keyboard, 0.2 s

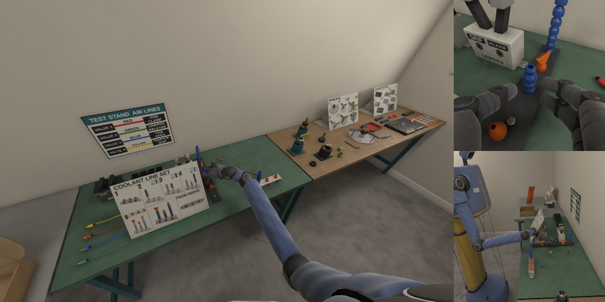R -134 821 722, -59 58 56, 69 1 72, 37, tips 0 -30 176, 15 29 178, -15 29 178. Camera 1759, 0 66 75, 100 0 0

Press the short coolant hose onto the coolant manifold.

> a11 f11 w10 x6 thumb 0 1 0 index 0 -3 0 middle 0 -3 0
